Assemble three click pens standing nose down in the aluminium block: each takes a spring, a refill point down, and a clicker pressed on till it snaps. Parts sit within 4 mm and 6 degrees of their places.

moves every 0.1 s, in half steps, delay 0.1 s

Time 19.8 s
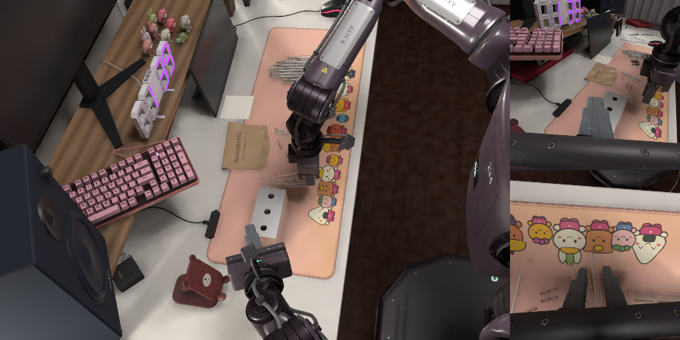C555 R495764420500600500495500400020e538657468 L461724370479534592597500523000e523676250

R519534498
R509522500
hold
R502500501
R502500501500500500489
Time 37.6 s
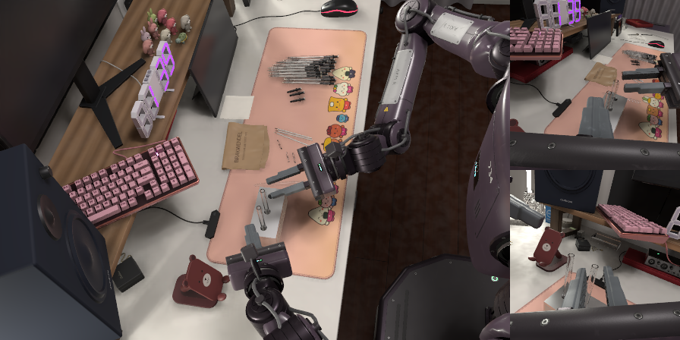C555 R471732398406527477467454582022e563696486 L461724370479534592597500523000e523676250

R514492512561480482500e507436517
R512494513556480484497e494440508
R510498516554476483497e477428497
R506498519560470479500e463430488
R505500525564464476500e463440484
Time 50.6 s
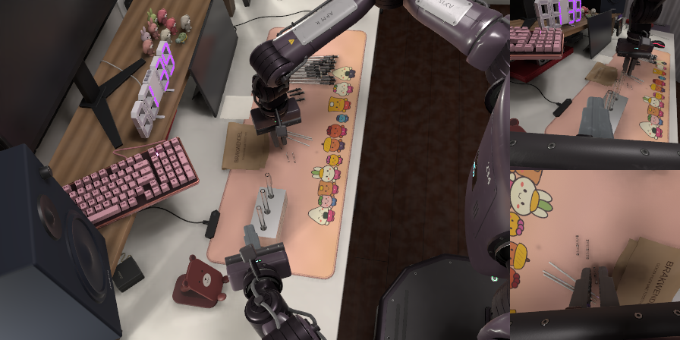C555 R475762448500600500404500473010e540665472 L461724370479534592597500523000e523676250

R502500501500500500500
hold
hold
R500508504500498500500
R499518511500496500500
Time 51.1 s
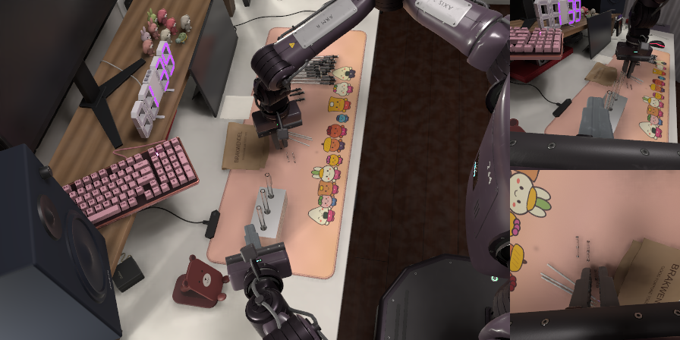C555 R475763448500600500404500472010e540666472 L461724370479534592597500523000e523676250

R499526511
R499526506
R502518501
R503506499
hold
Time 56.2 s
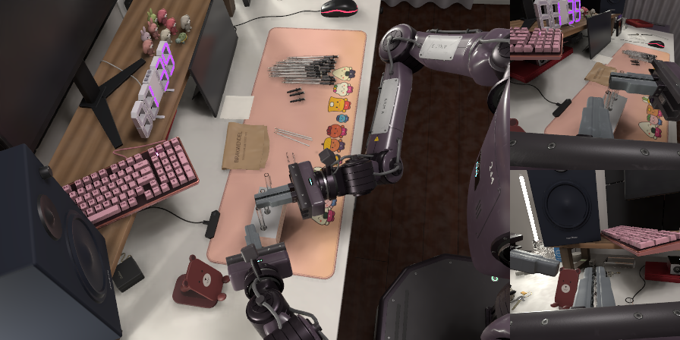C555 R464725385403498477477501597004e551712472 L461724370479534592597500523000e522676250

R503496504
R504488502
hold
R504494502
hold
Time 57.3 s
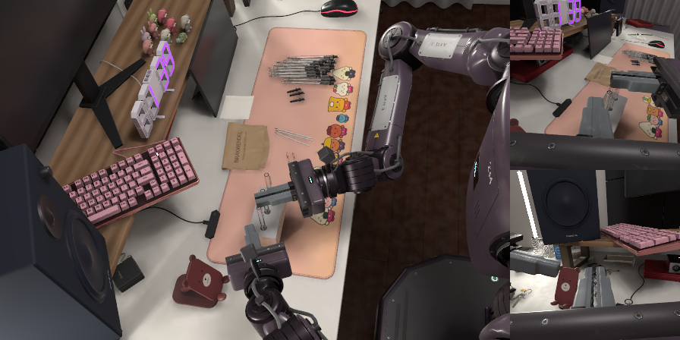C555 R464724385403500478478500597004e552711473 L461724370479534592597500523000e523676250

R504510502
R502516501e496498498
R502520501
hold
R504522502
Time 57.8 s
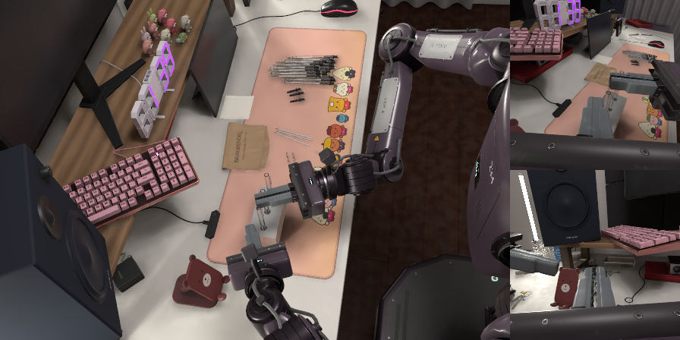C555 R464725385403497478477501597004e551712472 L461724370479534592597500523000e522675250

hold
hold
R504510502
R504502502
R502494501
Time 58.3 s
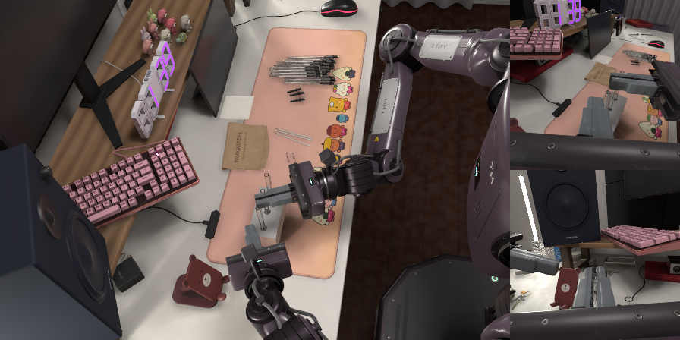C555 R464725385403498478478500597004e551711472 L461724370479534592597500523000e522676250

R502486501
R504486502
hold
hold
hold
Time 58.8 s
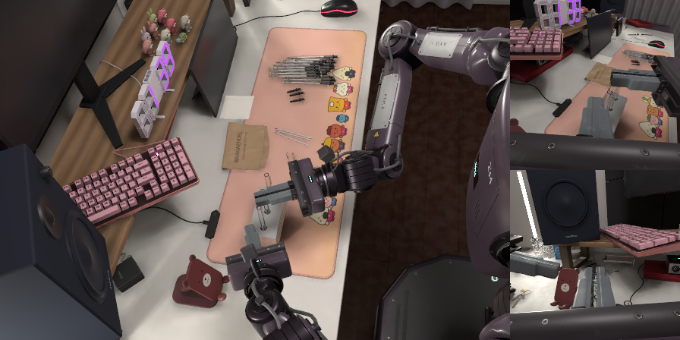C555 R464723385403500478478500597004e551711473 L461724370479534592597500523000e523676250

R502500501
R502502501
R504506500
R504510500
R502510501
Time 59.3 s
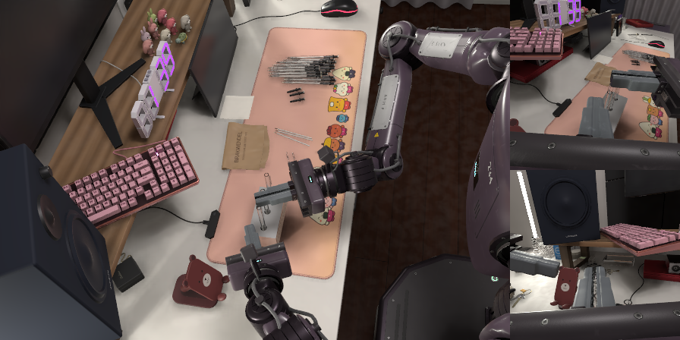C555 R464724385403500478478500597004e552711473 L461724370479534592597500523000e523676250

R502510501
R502514501
R504518502
hold
hold
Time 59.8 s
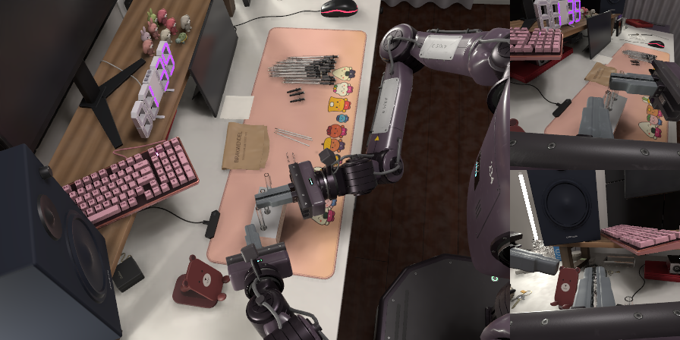C555 R464725385403497478478501597004e552712472 L461724370479534592597500523000e522675250

hold
R501512503
R501504503e497490505
R503498504e496488507
R504492502e499490506
hold
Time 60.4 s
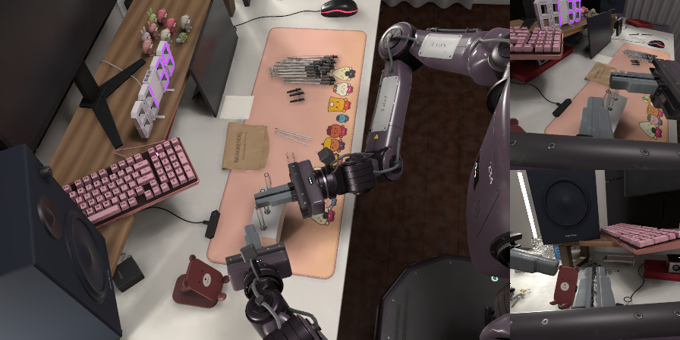C555 R464725385403500478478500597004e551711473 L461724370479534592597500523000e522676250

R504494502
hold
hold
hold
R504500502
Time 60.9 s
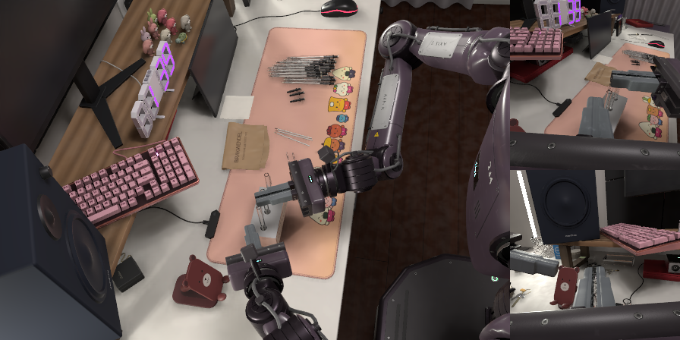C555 R464724386403500478478500597004e551710473 L461724370479534592597500523000e523676250

R504502500
R504506500
R502510501
R502514501
R504514502
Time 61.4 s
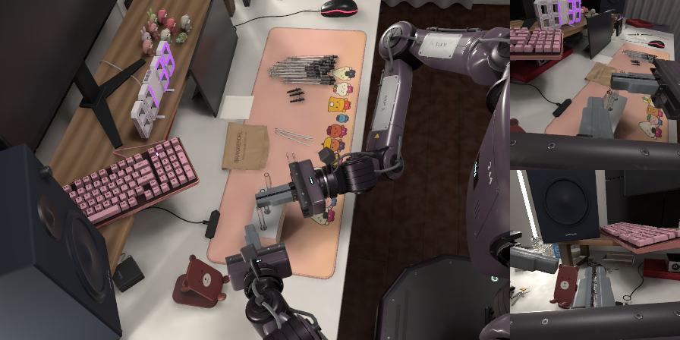C555 R464726386403500478478500597004e552712473 L461724370479534592597500523000e523676250

R504508502
hold
hold
R503500499500500500510
hold
hold
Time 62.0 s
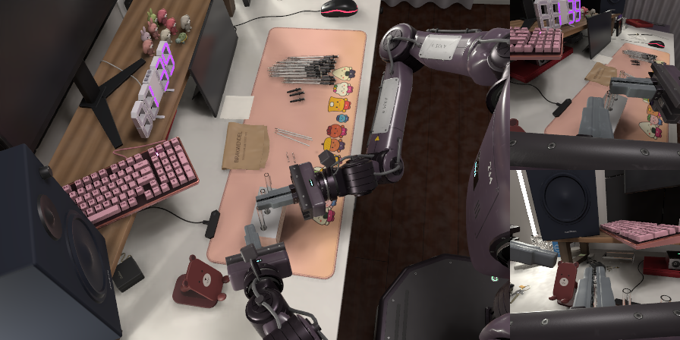C555 R464728385403500478478500597004e552712472 L461724370479534592597500523000e523676250

hold
hold
hold
R505498503
R515496506509500496500
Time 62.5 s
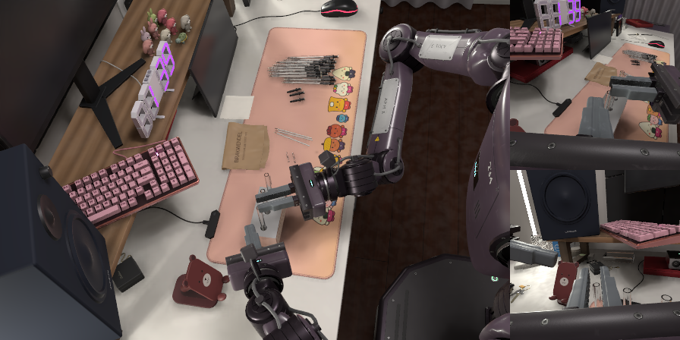C555 R464728386403500478478500597014e552712472 L461724370479534592597500523000e523676250

R527494509520498488500
R529492510531496480500
R526492511538494474500e509434539
R520492513538494474496e512430538
R517494515532494478500e522450532
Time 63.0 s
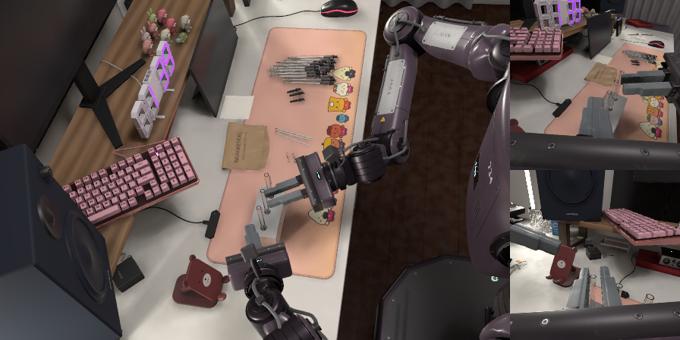C555 R470726388406525478472477593014e555699481 L461724370479534592597500523000e522675250

R514496516526492480500e526470524
R514498516525492481500e517484515
R514502516524492483500e501488503
R512502515525490481500e482484495
R514502525530486477500e471460494
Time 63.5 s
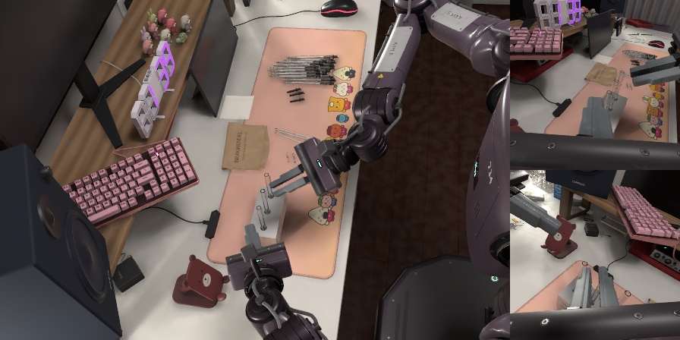C555 R473725392412543479461462584009e558693484 L461724370479534592597500523000e523676250

R516506540534484473500e471442496
R517508547536482469500e475446492
R519514559542474463500e487448498
R522522579548464455500e498450499
R525538591547458448500e500454500 Le498498504
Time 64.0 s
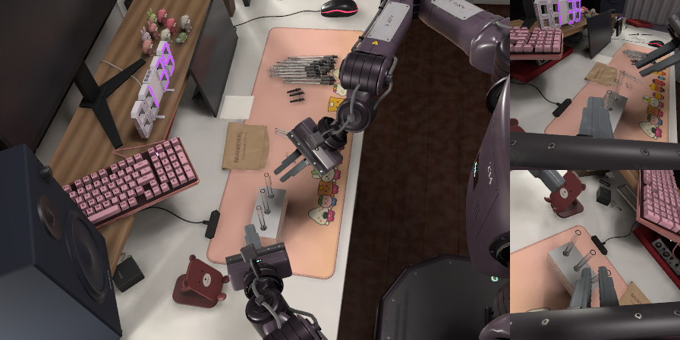C555 R477727405433572484434452558009e554679485 L461724370479534592597500523000e522675250

R524552598543452446500e494446495
R521568594536448447500e483440485
R520582584531448448500e465442471
R516590569525452452500e447452455
R511590548517458459500e438468446
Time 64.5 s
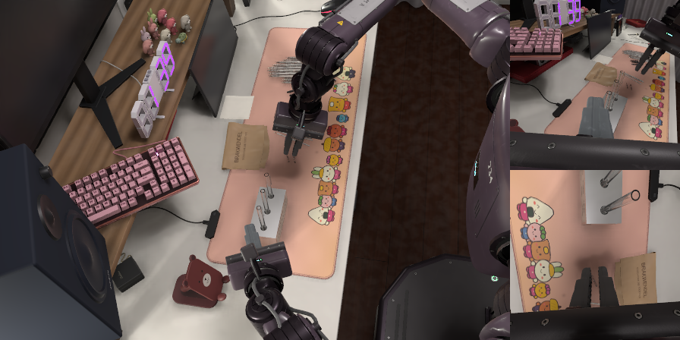C555 R483749432487599496401487499009e548664479 L461724370479534592597500523000e522675250

R506578528510472471500e447496455
R504558513e466518474
R506536505501498498500e487516491
R504512502
hold
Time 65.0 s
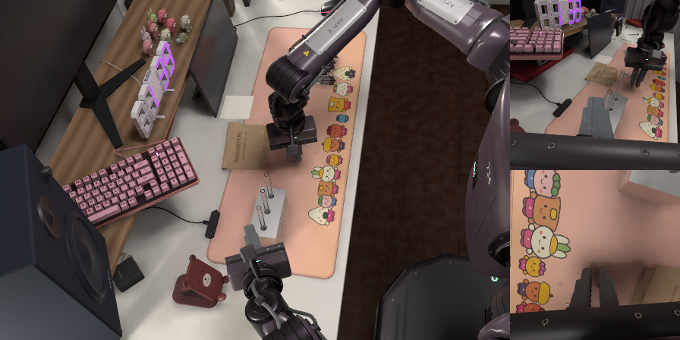C555 R484763436500600500401500485009e541665473 L461724370479534592597500523000e523675250

hold
hold
hold
R504510502500496500500
R504520502500492500500
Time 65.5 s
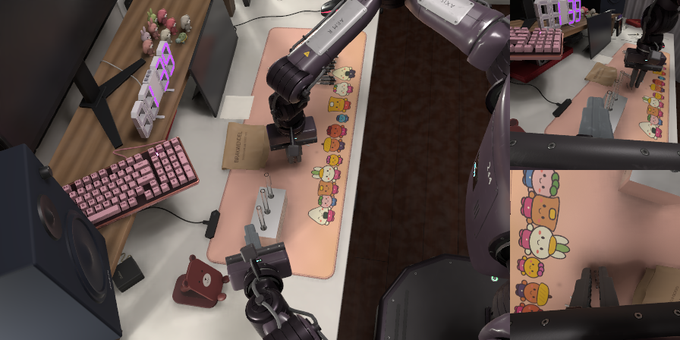C555 R484764436500600500401500484009e541665473 L461724370479534592597500523000e523675250

R502524501500494500500
R503524499
R503516499
R502506501
R502502505
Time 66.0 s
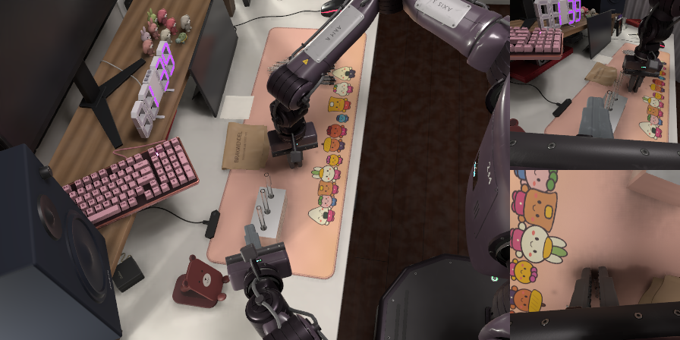C555 R483769436500600500402500482009e540668473 L461724370479534592597500523000e523675250

R501500507
R502500505
hold
R502500501
R502500501502500501491
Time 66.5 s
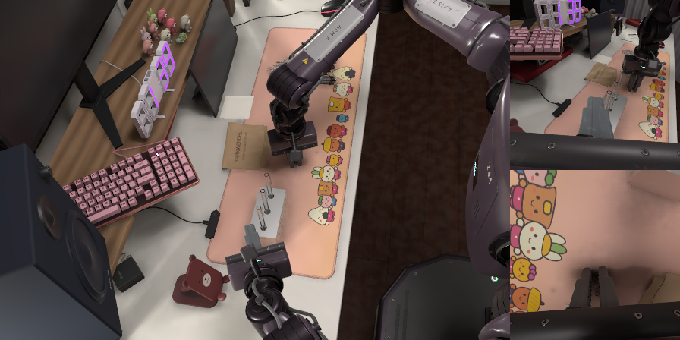C555 R483769437500600500402500482009e540668473 L461724370479534592597500523000e523675250

hold
hold
hold
hold
hold
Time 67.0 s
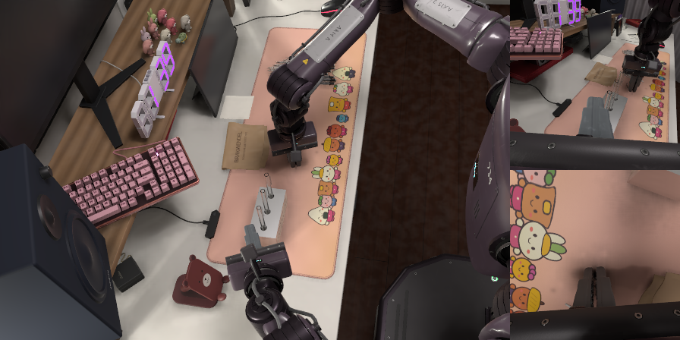C555 R483769437500600500402500482004e540668473 L461724370479534592597500523000e523675250

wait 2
R503474499
R501444498499500502500
R500414496496510512500
R499394488493524523500
R495386479484540537500e569474545
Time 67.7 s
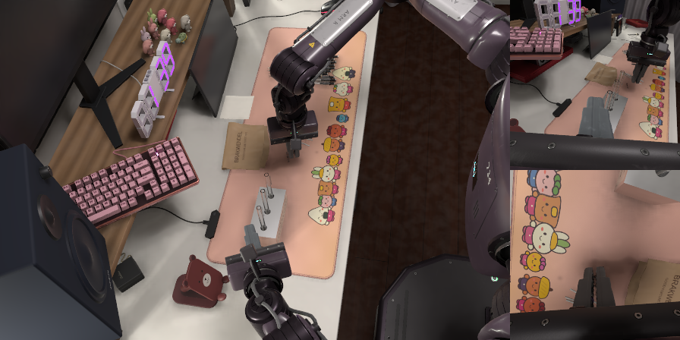C555 R483751436490600498401490491004e548662478 L461724370479534592597500523000e523675250

R489386469474552550500e584486550
R483400458467556555500
R479414449461554554500
R475432440454550551500
R471448434449546550500
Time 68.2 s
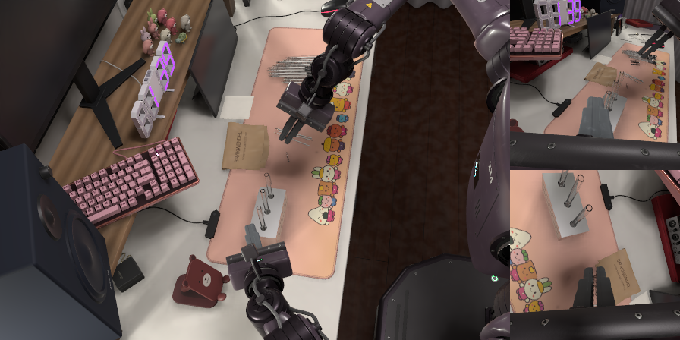C555 R478725423440579486426453548004e567663489 L461724370479534592597500523000e522675250

R469462428444540552500
R472472427441534549500e504548506
R480484443449526539500e498556504
R485496459458516530500e501564503 Le499506502
R488500467461512527500e495570497 Le498510499
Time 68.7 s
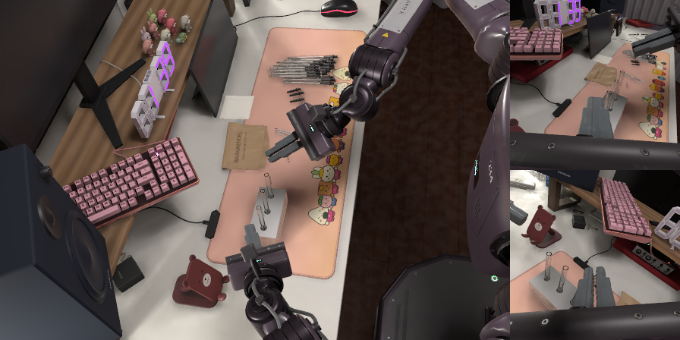C555 R470719406411540479464465587004e568677491 L461724370479534592597500523000e522675250

R488500467464510526500e481578488
R487502469464508526500e477588479
R489508474463506528500e473592470
R491512478464506526500e472590463
R492516480471504521500e475578460
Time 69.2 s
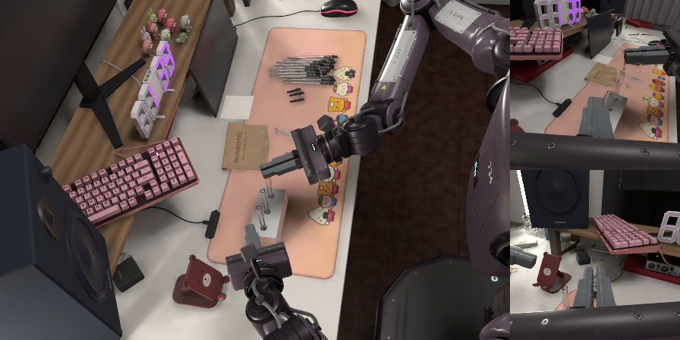C555 R467720398403509477476493597004e563700485 L461724370479534592597500523000e522675250

R495518484480502517500
R499512488
R503504495498500504500
R503500499
hold
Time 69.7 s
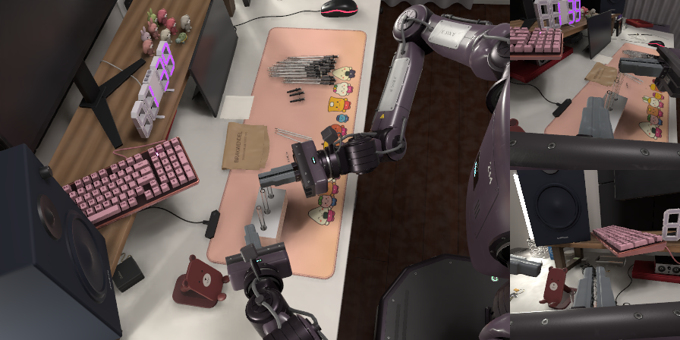C555 R466722396403500478478500597004e560707481 L461724370479534592597500523000e522675250

hold
R503500499
R503504499
R503506499
R502508501
R502510501
R502510501
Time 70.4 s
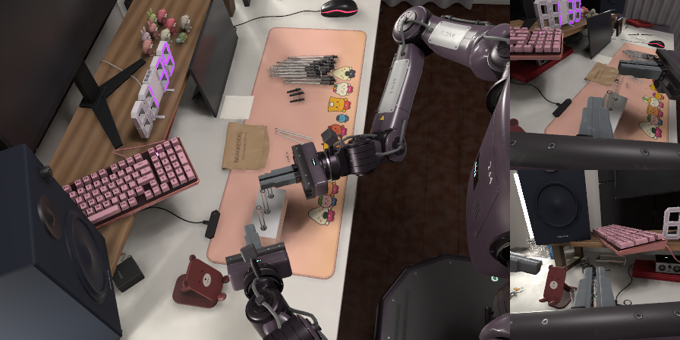C555 R466724396403500478478500597004e560708480 L461724370479534592597500523000e522675250

R502510501
R504510502
hold
R503500499
hold
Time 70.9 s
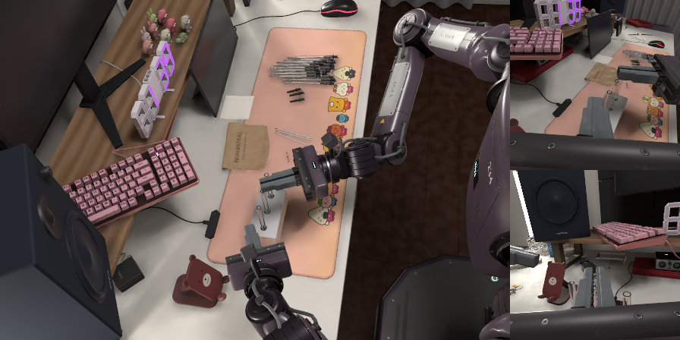C555 R466727396403500478478500597004e560709480 L461724370479534592597500523000e522675250

hold
R502498501500500500510
hold
hold
hold
hold
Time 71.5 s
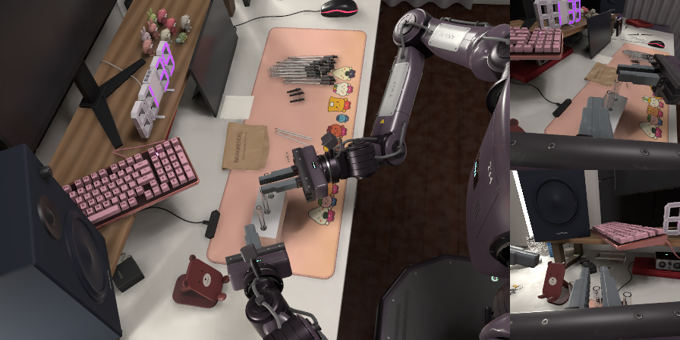C555 R466727396403500478478500597014e560709480 L461724370479534592597500523000e522675250

hold
R506498501501500498500
R518496505510500494500
R528494507520498488500
R529494510532496478500
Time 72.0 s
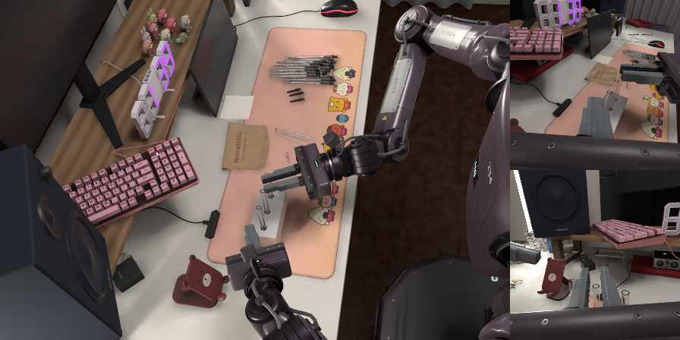C555 R469726396403507477477493597014e563706482 L461724370479534592597500523000e522675250

R524492510541494472500e518426536
R520492513541492472496e513418531
R515496514537490476500e515430523
R514498516532490478500e507444513
R513500518530490477500e490444502
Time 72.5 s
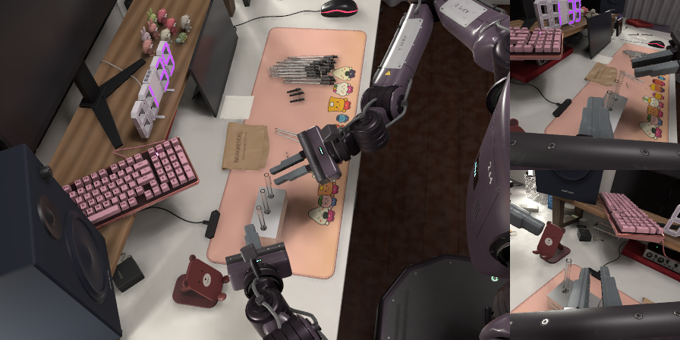C555 R474724400411539478463465586009e567688490 L461724370479534592597500523000e522675250

R513502522532488476500e477434497
R513506531541482469500e468434493
R514510543546476463500e471442487 Le496504500
R514516556549470458500
R515526568551462452500
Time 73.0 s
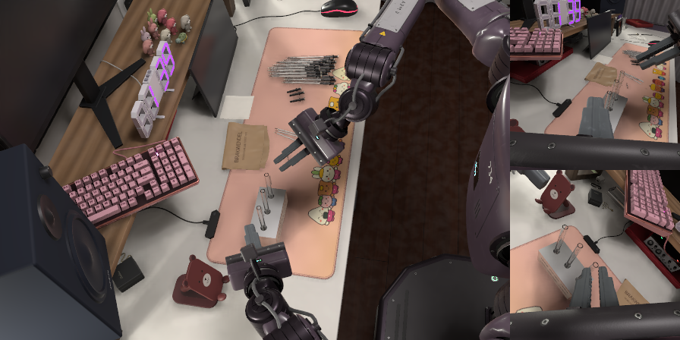C555 R477727413433572484434451556009e562672488 L461724370479534592597500523000e522676250

R514538574549454449500
R512554578543452446500e461466475
R510572573537448445500e446470465
R508586567532446447500e433470452
R507594553525450452500e426472442
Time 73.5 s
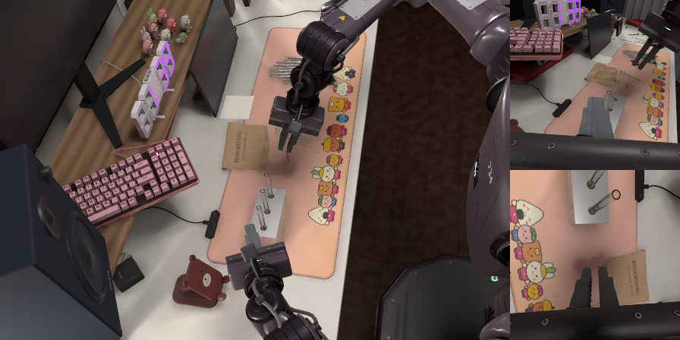C555 R479744431478597494402479505009e551663481 L461724370479534591597500523000e523675250

R505592539517458459500e427494440
R504578522509474473500e443516453
R504558509503490490500
R503532504
R504510502502500501500
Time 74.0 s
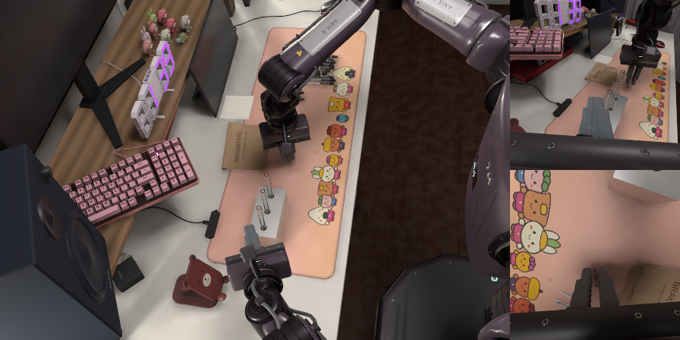C555 R479762437500600500401500483009e539665472 L461724370479534592597500523000e523675250

hold
hold
R500510504499498502500
R499524506499496502500
R502528505500496500500
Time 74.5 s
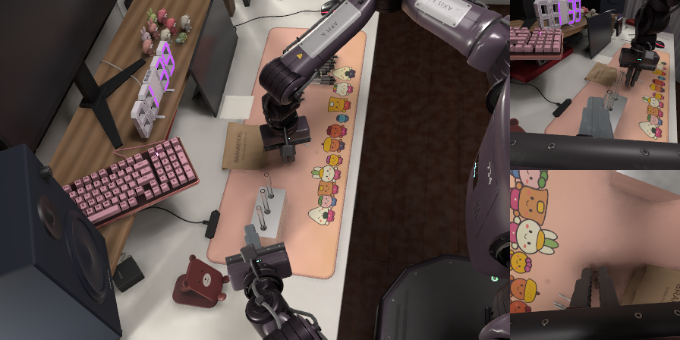C555 R479765438500600500402500481009e539667471 L461724370479534592597500523000e523675250

R501522503
R502514501
R502506501
hold
R502500501500500500491
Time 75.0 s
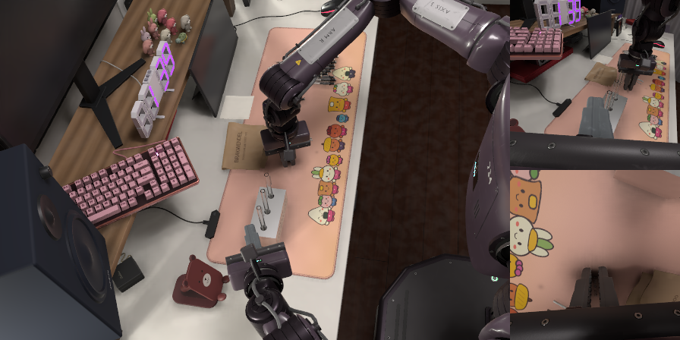C555 R479769438500600500402500480009e538668471 L461724370479534592597500523000e523675250

hold
hold
hold
hold
hold
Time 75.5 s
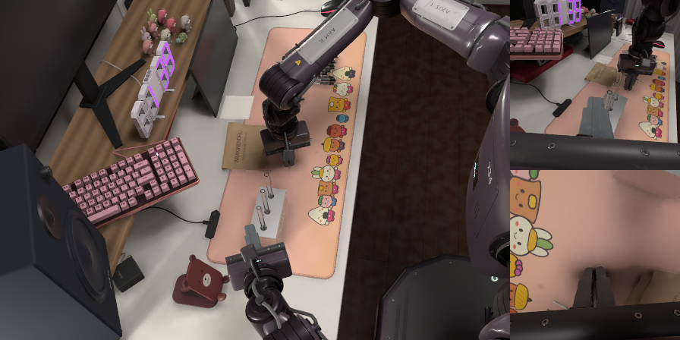C555 R479769438500600500402500480004e538668471 L461724370479534592597500523000e523675250

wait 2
R503474499
R503444499499502502500
R500414496496512512500
R500394491493524523500e552462538
R497384485484540539500e576472553
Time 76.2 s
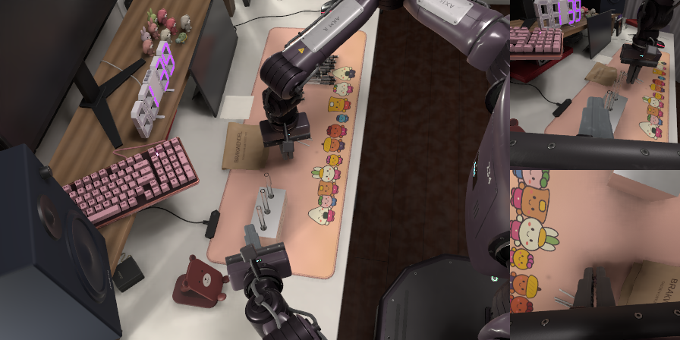C555 R479751437490600498401490490004e546662477 L461724370479534592597500523000e523675250

R494386477474552550500e590492557
R491402469466556552500e588510552
R488416462461554554500
R483434453455550553500
R482448448449546550500
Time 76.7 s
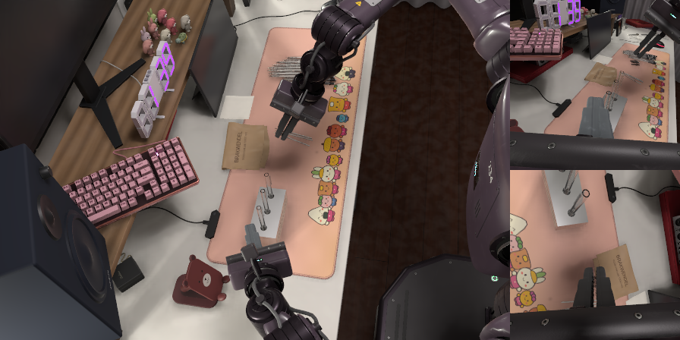C555 R476727429444582487422454541004e569665490 L461724370479534592597500523000e523675250

R482460443443542550500
R484472444440534548500
R485484454445526541500
R489494465453518534500e513558502
R491498469458514530500e497568496
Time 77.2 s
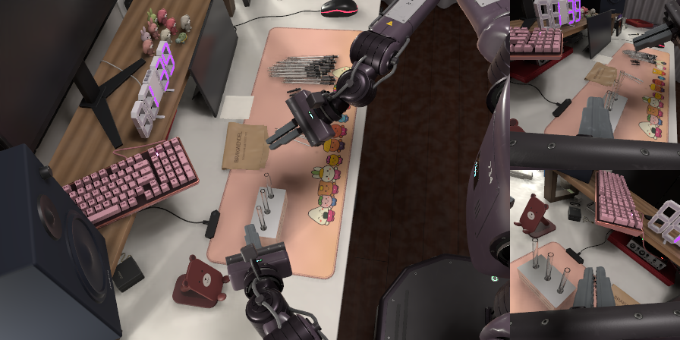C555 R471719413410538478465467587004e577678493 L461724370479534592597500523000e522675250

R491502473458510530500e487576491
R492508476458508530500e477582484
R493510478458508530500e465580476
R495516484467504526500e464566473
R496520487477502518500
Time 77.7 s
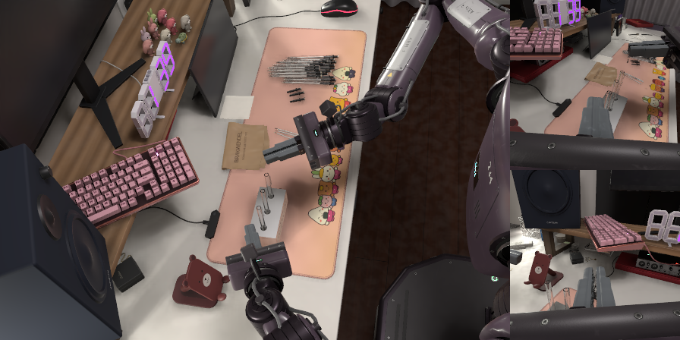C555 R468720407403505477477496597004e571698489 L461724370479534592597500523000e522675250

R498514490488500510500
hold
R504500497
hold
hold
